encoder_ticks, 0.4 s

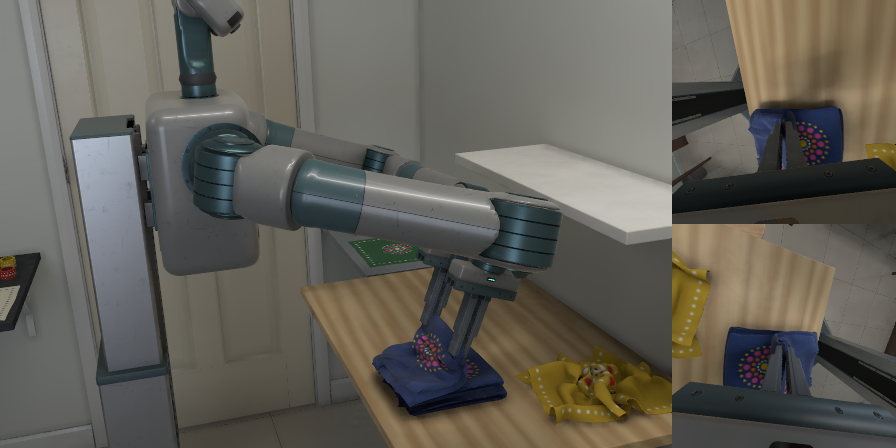R joints 81 35 -101 105 -83 84 157, 480 -168 118, -34 -2 -94, -94 -3 34, 8. L joints 70 13 -86 93 90 -93 -8, 477 -26 119, -34 -1 -94, 94 3 -34, 7. Torso joints 780. Base. Camera -22 -1296 764, 23 93 -30, 97 -25 -5
2968,2451,896,3242,1103,3003,3832,8,2847,2194,1066,3111,3075,989,1958,7,780,0,0,2048

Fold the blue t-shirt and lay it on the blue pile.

3012,2493,912,3396,1095,3007,3945,5,2883,2210,1077,3260,3085,976,2092,5,781,0,0,2048
